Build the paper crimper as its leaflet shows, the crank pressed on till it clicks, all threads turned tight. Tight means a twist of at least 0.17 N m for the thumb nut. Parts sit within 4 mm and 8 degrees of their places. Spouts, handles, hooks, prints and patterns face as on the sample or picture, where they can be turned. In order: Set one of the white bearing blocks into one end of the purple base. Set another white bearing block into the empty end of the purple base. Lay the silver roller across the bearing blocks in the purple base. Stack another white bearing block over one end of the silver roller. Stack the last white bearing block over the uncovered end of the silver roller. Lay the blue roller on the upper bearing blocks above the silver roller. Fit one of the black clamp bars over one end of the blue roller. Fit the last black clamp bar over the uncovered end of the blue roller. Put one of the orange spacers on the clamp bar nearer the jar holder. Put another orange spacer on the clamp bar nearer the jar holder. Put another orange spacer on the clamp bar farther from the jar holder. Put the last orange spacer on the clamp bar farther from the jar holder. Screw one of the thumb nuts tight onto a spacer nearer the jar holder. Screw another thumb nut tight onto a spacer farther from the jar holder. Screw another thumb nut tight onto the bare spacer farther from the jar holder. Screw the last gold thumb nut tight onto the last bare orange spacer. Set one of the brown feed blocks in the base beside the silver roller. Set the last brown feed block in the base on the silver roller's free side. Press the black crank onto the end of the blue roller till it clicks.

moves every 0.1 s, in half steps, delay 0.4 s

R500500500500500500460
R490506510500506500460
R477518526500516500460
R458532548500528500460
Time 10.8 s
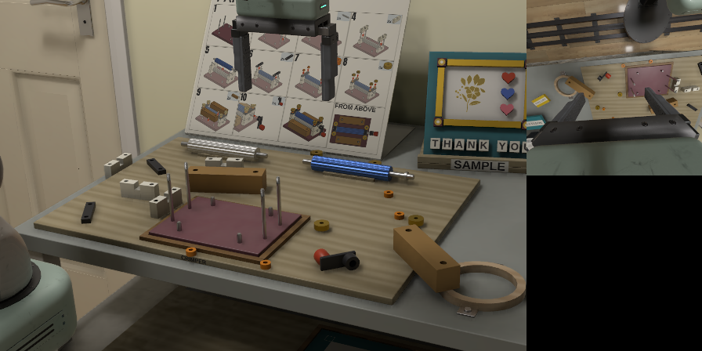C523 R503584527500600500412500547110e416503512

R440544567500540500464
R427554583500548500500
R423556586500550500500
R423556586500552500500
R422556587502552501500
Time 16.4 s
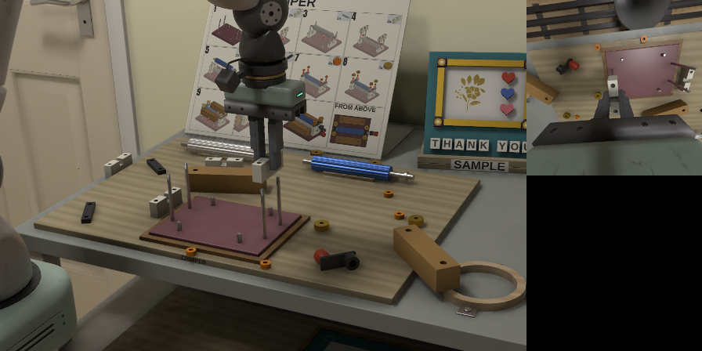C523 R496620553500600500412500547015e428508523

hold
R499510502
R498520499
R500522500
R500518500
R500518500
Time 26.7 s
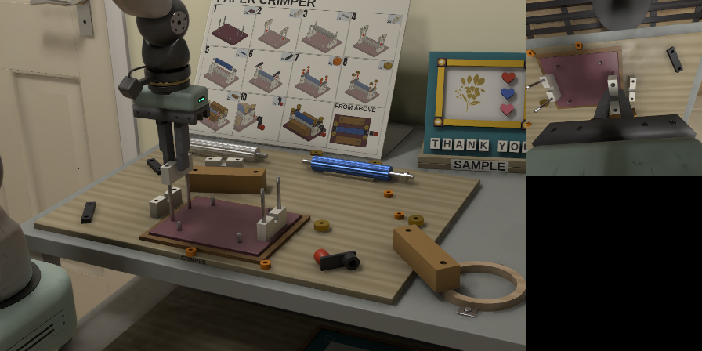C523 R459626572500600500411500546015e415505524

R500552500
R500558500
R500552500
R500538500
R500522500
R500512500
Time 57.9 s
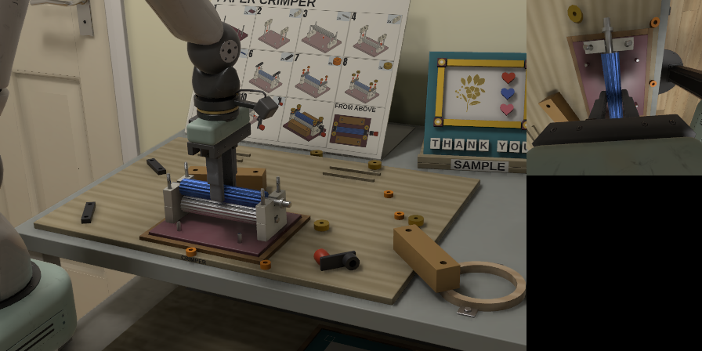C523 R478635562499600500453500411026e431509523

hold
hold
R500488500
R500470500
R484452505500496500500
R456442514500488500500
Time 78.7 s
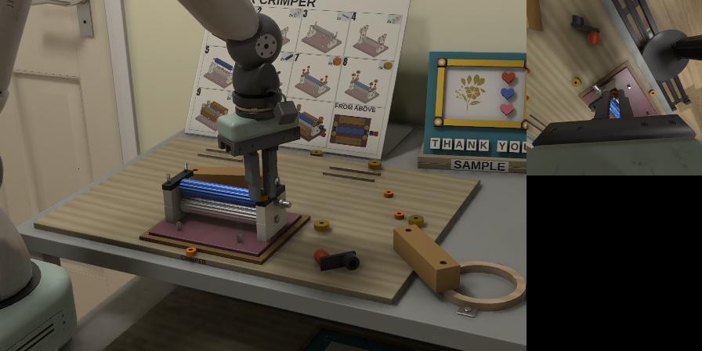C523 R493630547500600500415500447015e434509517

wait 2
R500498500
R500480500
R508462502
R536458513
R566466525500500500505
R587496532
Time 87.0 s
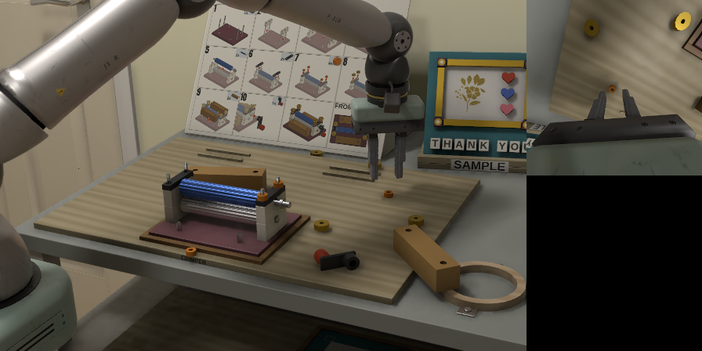C523 R544641587500600500400500496029e471549544

R500528500
R500530500
R500522500
R500516500
R500510500
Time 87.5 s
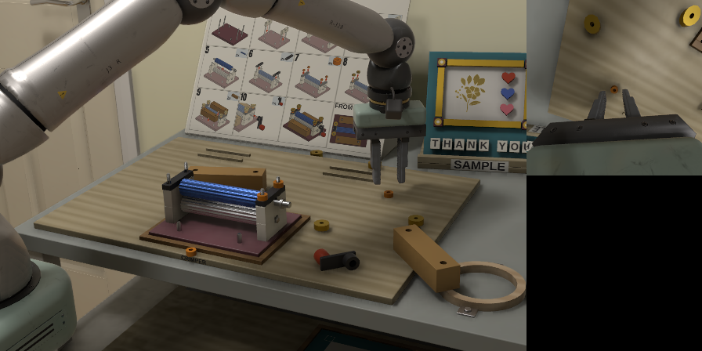C523 R544644587500600500400500496029e472551545

R500504500
hold
R500500500500500500482
hold
hold
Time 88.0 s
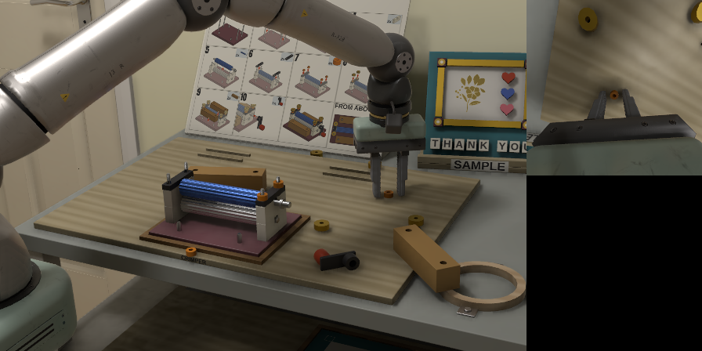C523 R544649587500600500400500496029e473553546

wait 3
R492482498
R477462496
R439454494
R407458490
R389460487
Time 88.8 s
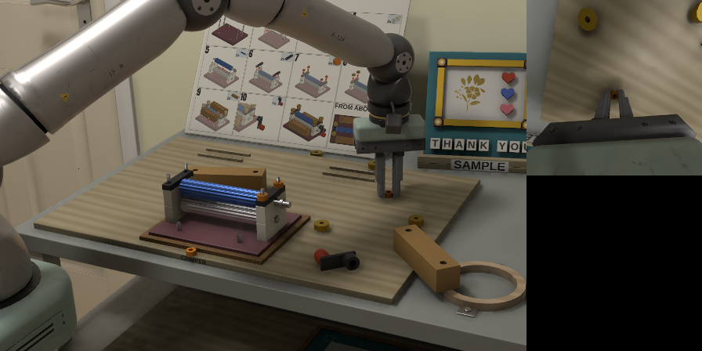C523 R544649587500600500400500496014e473553546

R382464485
R380468486
R381468485
R381468485
R380466486
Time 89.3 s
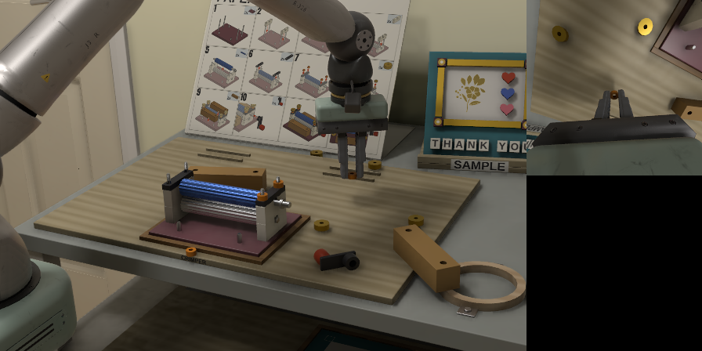C523 R526638585500600500400500496014e460534542

R382468485
R382470485
R386472487
R397478489
R425492491
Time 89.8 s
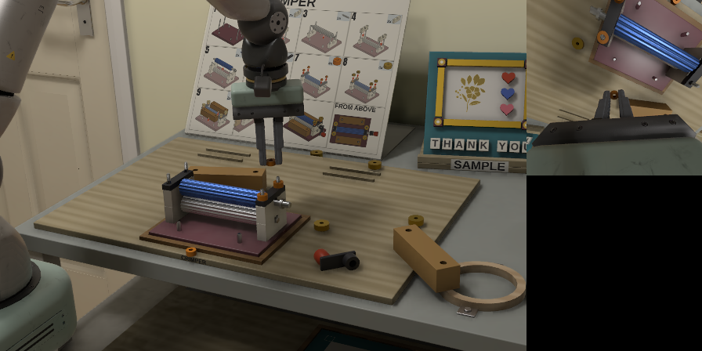C523 R493629581501600501400501496014e437515535

R456504496
R481506501
hold
R500500500
hold
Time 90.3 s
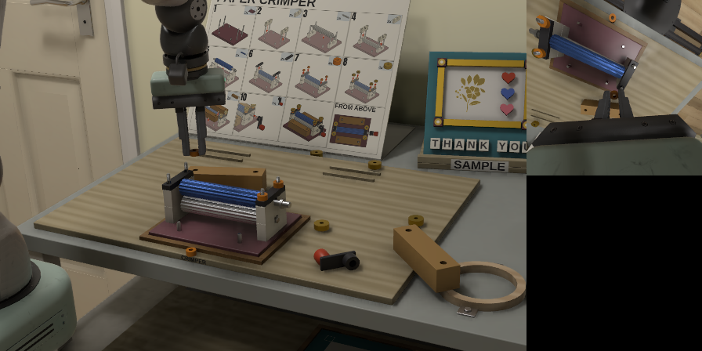C523 R466623578501600501400501496014e419506525

R500502500
R500510500
R500518500
R502520501
R502518501
R500516500
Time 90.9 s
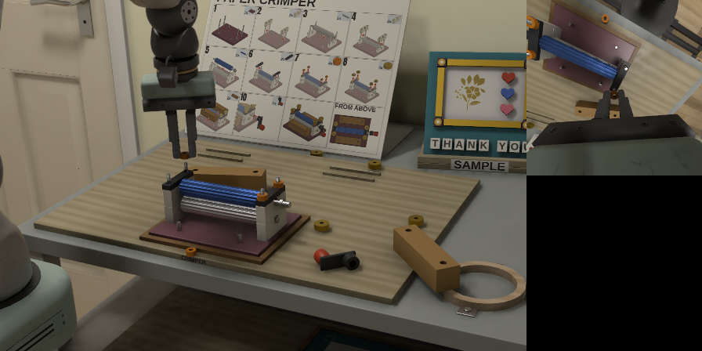C523 R462624578500600500400500496014e418506525

R500514500
R500508500
hold
hold
R500500500500500500511
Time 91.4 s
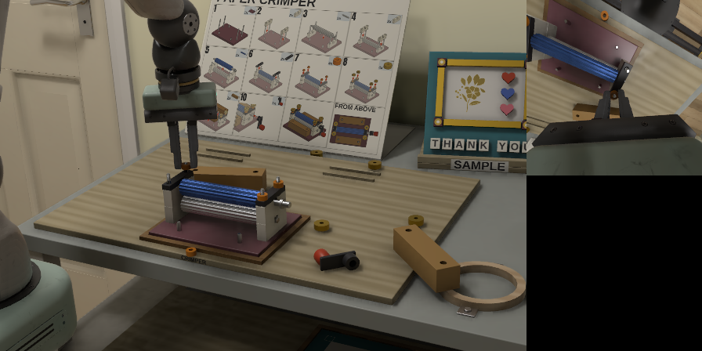C523 R462628578500600500400500496014e421507527

hold
hold
hold
R499492497500502500500
R500474491500504500500
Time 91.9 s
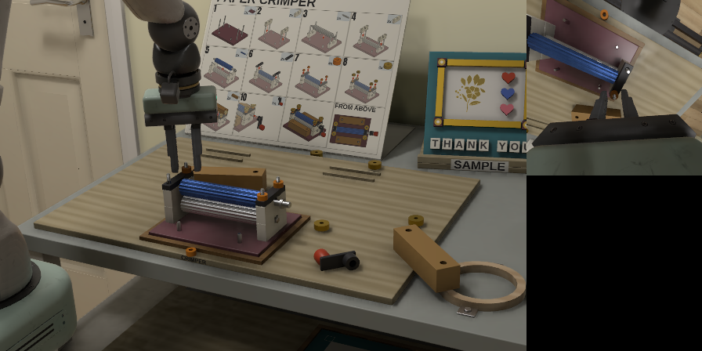C523 R462630578500600500400500496025e421507528

R502466467500512500500
R506470430500524500500
R508480402500534500505
R508490390500540500500
R509512397500538500500
R508538411497532501500
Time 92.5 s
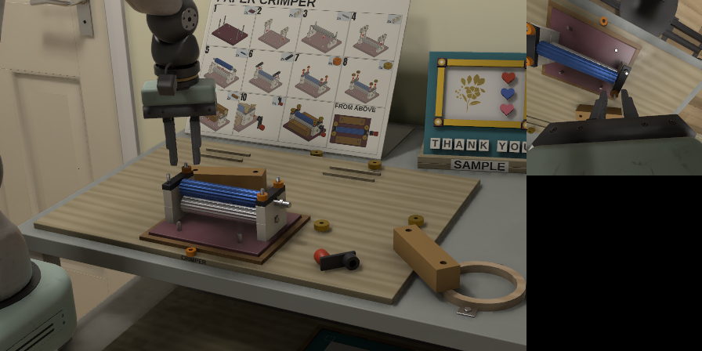C523 R463625574500600500400500501025e418505524

R506560435497524501500
R503574461500514500500
R500570479500506500500
R499552493
R501528498
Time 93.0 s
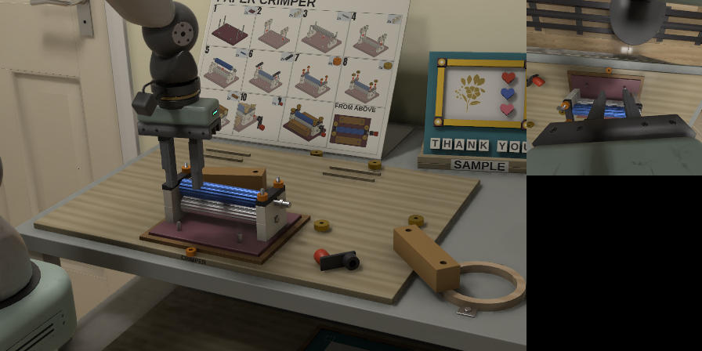C523 R464625550500600501405500531030e411503513

R500510500
hold
hold
R500514500
R500528500
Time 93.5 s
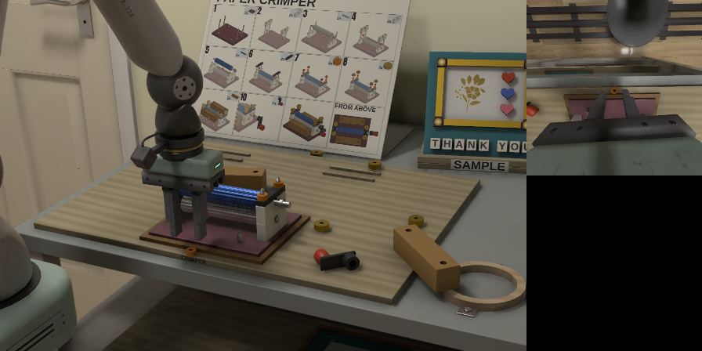C523 R465641542500600500408500540030e423506520

R500530500
R498524499
R500516500
R500508500
hold
